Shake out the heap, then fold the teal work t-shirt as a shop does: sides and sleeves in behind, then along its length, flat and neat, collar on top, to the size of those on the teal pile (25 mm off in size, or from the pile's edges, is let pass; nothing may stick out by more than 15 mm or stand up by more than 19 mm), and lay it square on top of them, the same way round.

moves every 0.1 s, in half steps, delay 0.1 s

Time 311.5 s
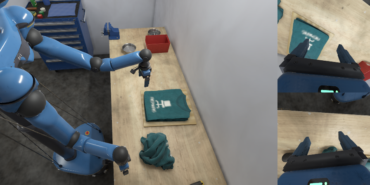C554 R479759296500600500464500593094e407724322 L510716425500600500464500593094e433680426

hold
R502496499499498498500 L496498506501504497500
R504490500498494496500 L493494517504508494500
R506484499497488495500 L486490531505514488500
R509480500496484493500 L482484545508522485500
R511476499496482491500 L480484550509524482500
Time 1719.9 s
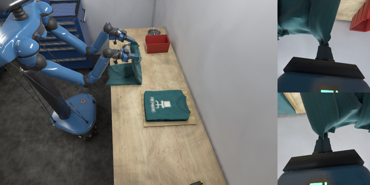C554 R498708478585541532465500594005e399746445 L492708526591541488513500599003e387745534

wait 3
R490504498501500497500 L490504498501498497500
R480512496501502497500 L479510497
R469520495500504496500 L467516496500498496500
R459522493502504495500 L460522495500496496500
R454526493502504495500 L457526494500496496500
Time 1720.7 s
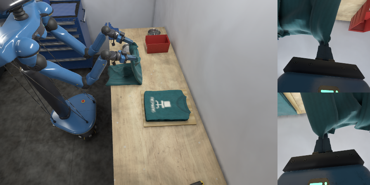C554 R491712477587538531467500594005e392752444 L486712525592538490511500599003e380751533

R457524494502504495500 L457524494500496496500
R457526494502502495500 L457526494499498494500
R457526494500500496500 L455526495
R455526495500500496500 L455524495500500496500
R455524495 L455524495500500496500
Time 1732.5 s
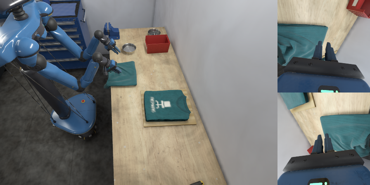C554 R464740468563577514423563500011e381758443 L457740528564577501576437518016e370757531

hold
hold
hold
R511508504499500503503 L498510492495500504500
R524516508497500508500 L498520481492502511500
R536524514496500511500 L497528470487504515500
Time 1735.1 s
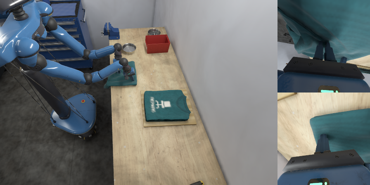C554 R490777479532595504406533490000e399744450 L457776499502588453599504511012e380750532

L500500500
hold
hold
R499504498 L498502501
R500506500 L498504501500500500511
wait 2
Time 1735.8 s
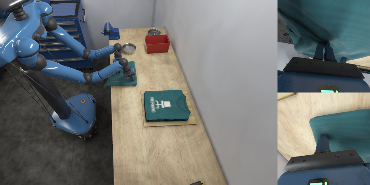C554 R490778479533594504406533490000e399744450 L457777499502588453599504512012e380751532

hold
L500500500500500500509
L497500499
L493500499500500500509
L490500498
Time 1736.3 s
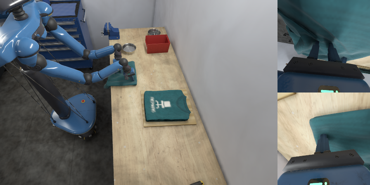C554 R490778479533594504406533490000e399744450 L456777499502588453599504512038e379751532

L488500499500500500509
L488500499
L490500498500500500509
L490500498
L490500498500500500509
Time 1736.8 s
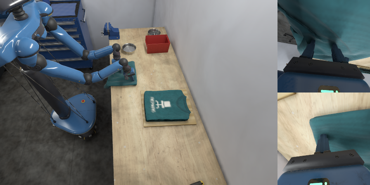C554 R490778479533594504406533490000e399744450 L454777499502588453599504512058e377753531

L488500499
L488500499500500500509
L490500498
L490500498500500500509
L490500498
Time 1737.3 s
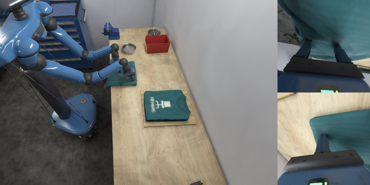C554 R490778479533594504406533490000e399744450 L451777498503588453599503512076e375754531

L490500498500500500509
L488500499
L491500500
L491500500
L490500498
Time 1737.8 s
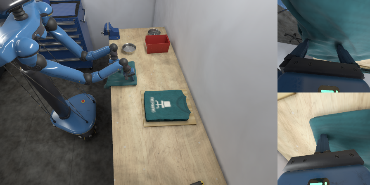C554 R490778479533594504406533490000e399744450 L448777498503588453599503512094e373756531

hold
hold
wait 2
L498498501
hold
L500500500
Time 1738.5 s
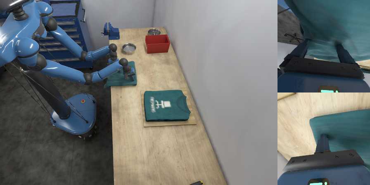C554 R490778479533594504406533490000e399744450 L447776498503588453599503512094e372756531

hold
hold
L499484503500498496500
L500468504501494488497
L498460505501490484500
L495458507500484482488
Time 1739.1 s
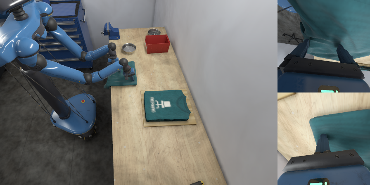C554 R490778479533594504406533490000e399744450 L447773498508588453599499514094e371757531

L491464509498476487500
L486472509498470496485
L484478508497468499500
L479482508496468500491
L475482508496468500500
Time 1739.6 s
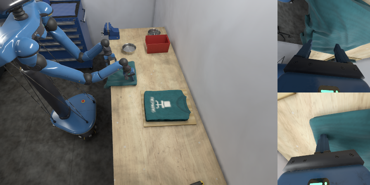C554 R490778479533594504406533490000e399744450 L444764500526586457592490537074e364760532

L475484508496468500490
L474488506496468500500
L474490506497468499492
L473494504497468499500
L475498503496468500494
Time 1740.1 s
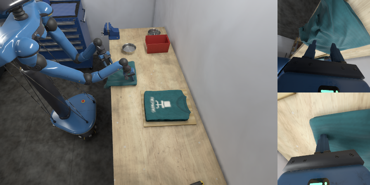C554 R490778479533594504406533490000e399744450 L437760503539585464576492564047e355764531

L478500500496468500500
L478502500496468500494
L478504500496468502500
L477506498498466501494
L477510498498466501500
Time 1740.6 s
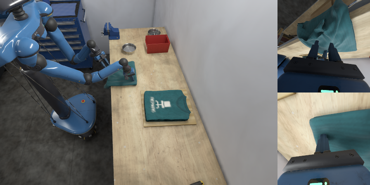C554 R490778479533594504406533490000e399744450 L429760503550583476550495586029e344767530

L477512498496468500494
L477514498496468500500
L476516496496468502494
L475520494496468502500
L477520494497468499497
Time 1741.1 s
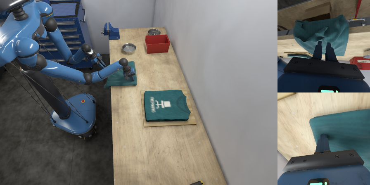C554 R490778479533594504406533490000e399744450 L423764502554583489524498597017e337769530

L481518494497474499500
L487514495498482501500
L493508499
R500502500
L500500500500500500500
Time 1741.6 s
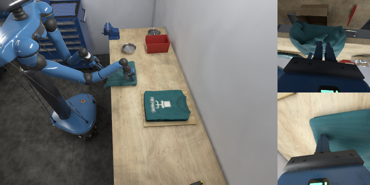C554 R490778479533594504406533490000e399744450 L419768501556583498503500600014e332769531

hold
L500500500499500498503
L497508499500500496500
L493520499500500491511
L488530499499502485500
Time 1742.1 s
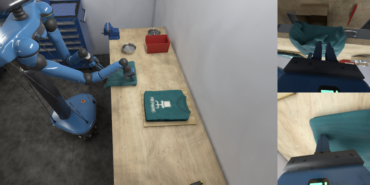C554 R490778479533594504406533490000e399744450 L419769501558582498503500600023e330769532

L487536500498502479505
L487536502498502477500
L489534501498502477504
L494532501499502476500
L496530500500502478500
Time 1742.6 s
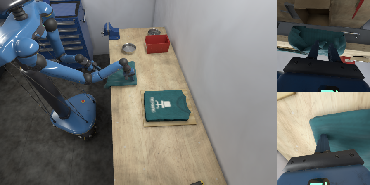C554 R490778479533594504406533490000e399744450 L416779501573569497504500600034e313769543

L498524501498502483500
L500518500498502487500
hold
L500502500501500497503
hold
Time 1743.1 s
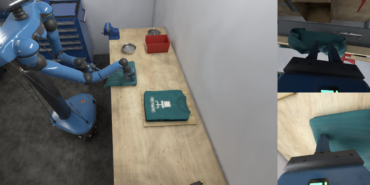C554 R490778479533594504406533490000e399744450 L415784501581559495506500600034e305766549

hold
hold
hold
hold
hold
L506500504499500498500
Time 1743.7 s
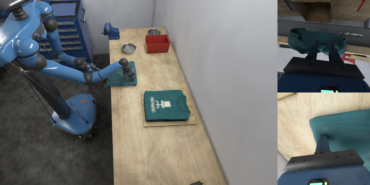C554 R490778479533594504406533490000e399744450 L415784501581559496506500600037e305766549

L514502506498500496495
L522504509499502494500
L529502510498502492493
L533502508498500492500
L532502507498500492500
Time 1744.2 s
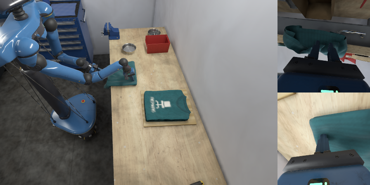C554 R490778479533594504406533490000e399744450 L421784503584555494507501600030e304767547

L533502504499500494500
L531500505500500496500
L526500503500500496500
L519500502
hold
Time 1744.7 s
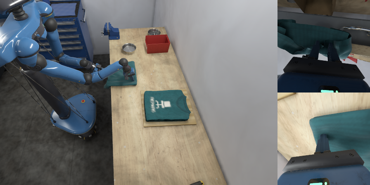C554 R490778479533594504406533490000e399744450 L429785504586550494507501600030e308768543

hold
hold
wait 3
L502500499502500499490
hold
hold
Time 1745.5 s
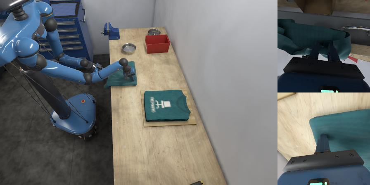C554 R490778479533594504406533490000e399744450 L430785504586550494507500600029e309768543

hold
hold
hold
L500500500500500500490
hold
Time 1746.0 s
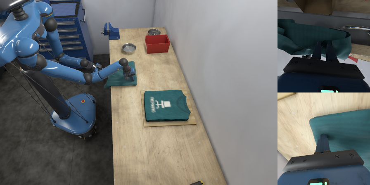C554 R490778479533594504406533490000e399744450 L430785504586550494507500600009e309768543

hold
hold
L500498500498500501495
L500498500498500501495
hold
hold
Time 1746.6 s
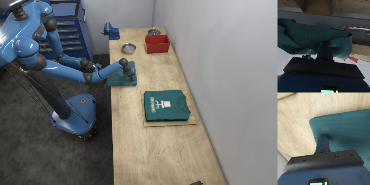C554 R490778479533594504406533490000e399744450 L430785504586550494507501600002e309768543

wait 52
L496500500
L488498499502500499500
L479496499
L474496497
L472496498500498500500
L474494497
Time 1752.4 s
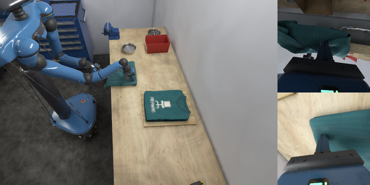C554 R490778479533594504406533490000e399744450 L425784504587550495506500600002e305767546

L473492495
L475492494
L479494497
L485494496
hold
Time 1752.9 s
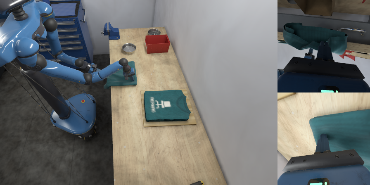C554 R490778479533594504406533490000e399744450 L419782503587550495506500600002e303766550

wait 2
L500500500
hold
L498500501
L495498503500502500500
L492498506501504502500
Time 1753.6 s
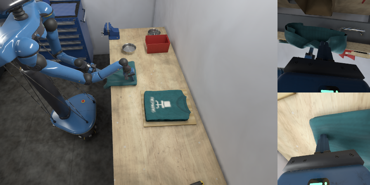C554 R490778479533594504406533490000e399744450 L417782503587550495506500600002e302765551

L490498512501504502500
L489496514501504502500
L491498518499504503500
L496502520500504504500
L499502516501504502500
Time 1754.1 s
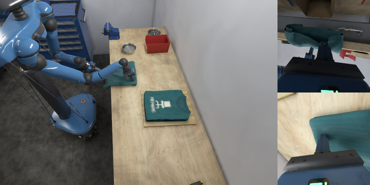C554 R490778479533594504406533490000e399744450 L415781506585552492510500600002e298764551

L499500512
L499500507
L499500503501500502500
hold
L500500500
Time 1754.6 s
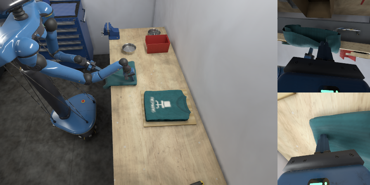C554 R490778479533594504406533490000e399744450 L415781508584553491511499599002e295764550

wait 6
L500506500498500501526
L500512500
hold
L498502501
L488494499501500506500
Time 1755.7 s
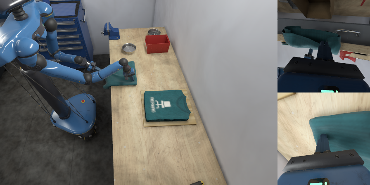C554 R490778479533594504406533490000e399744450 L415783508584553490511500599007e295764550

L479486497501500511500
L488476495501500515495
L502470495501500520490
L508466494503498521500
L509468491503498521485
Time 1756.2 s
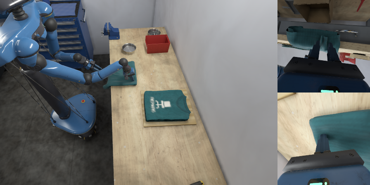C554 R490778479533594504406533490000e399744450 L412779508578562491511501599028e299765548

L509468491502498519500
L505468493502498519500
L503480496502500513500
hold
hold
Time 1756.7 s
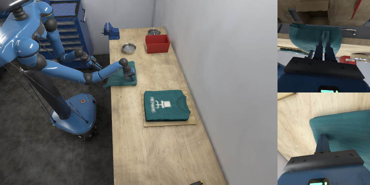C554 R490778479533594504406533490000e399744450 L414771506567574493510500599013e314769540

L500498500
hold
hold
L510490502504506500500
L520478504510512502500
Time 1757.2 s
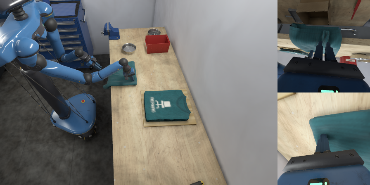C554 R490778479533594504406533490000e399744450 L414770506567574493510500599013e314769540

L530464507515518504500
L540456509518524505503
L546456511521528506500
L547460510522528505497
L547468510521526503500
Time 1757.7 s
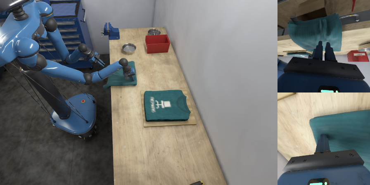C554 R490778479533594504406533490000e399744450 L423761508563578492529487595013e331769533

L547476510521526503500
L548486512522526505500
L548494512521528507500
L549498514521526507500
L549498514522526505500
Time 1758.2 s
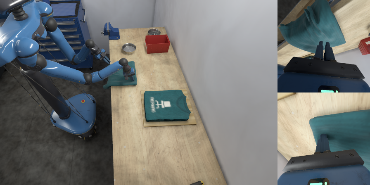C554 R490778479533594504406533490000e399744450 L436756511557582492553470579010e350766529

L549498514522526505500
L550498516521526506497
L552500515521526507500
L554500514523526506500
L556500515522526505500
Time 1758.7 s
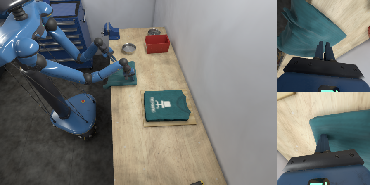C554 R490778479533594504406533490000e399744450 L452755515549587497575460553004e367759527

L556500515521526506500
L560502513517524507500
L565508511515520508495
L572520511513518509500
L575530512510518511500
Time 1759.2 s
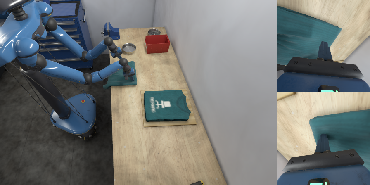C554 R490778479533594504406533490000e399744450 L467757519543590502586458529000e378752527

L570538511508518512500
L560546509510516511500
L541558507506510508500
L526564503503506505500
L512558501
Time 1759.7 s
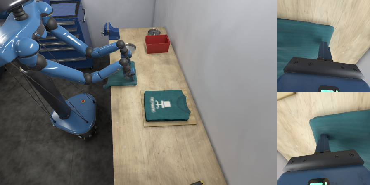C554 R490778479533594504406533490000e399744450 L484768522533594504593467512000e390741528

L502542499
L497524499
hold
hold
hold
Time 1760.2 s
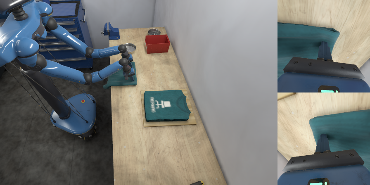C554 R490778479533594504406533490000e399744450 L485778522533594504594467511000e389742528

hold
hold
L500502500
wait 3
L500502500
R500502500 L502504499
R500506500 L502506499
R503506501 L504506500
R512506501 L512504501
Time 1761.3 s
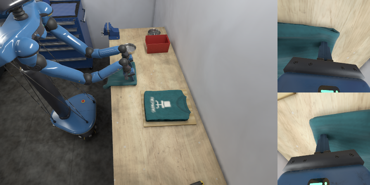C554 R490778479533594504406533490000e399744450 L486778522533594504594467511000e389742528

R519506502499498498500 L519504502499500498500
R523504502 L523506502501500497500
R523506502501500497500 L523504502501500497500
R521506501500502496500 L523504502501500497500
R521504501 L521504503500500496500
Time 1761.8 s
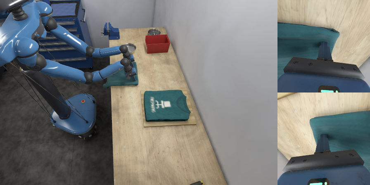C554 R494778480534594504407534489000e401741451 L489778522534594504593466511000e392739528

R523506502501500497500 L521504503
R523506502501500497500 L521506503501500497500
R523504502500500496500 L523506502501500497500
R523506502 L523504502500500496500
R523506502501500497500 L521504503
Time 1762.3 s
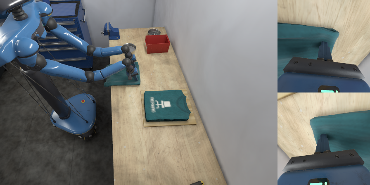C554 R499778480537593504408537490000e404739452 L495778522537593505592463511000e395736528

R518506500 L517504503499500498500
hold
hold
hold
hold
hold
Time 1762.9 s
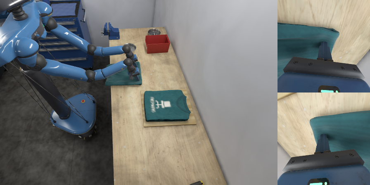C554 R502778481538592504408539490000e406737452 L498778523539592504592461511000e396734528

R509506500501500497500 L510506502501500497500
R516506501500500496500 L517506503500500496500
R521506501500500496500 L521504501500500496500
R521506501500500496500 L521506501500500496500
R521506501502500495500 L519506502502500495500
R521506501502500495500 L520504504502500495500
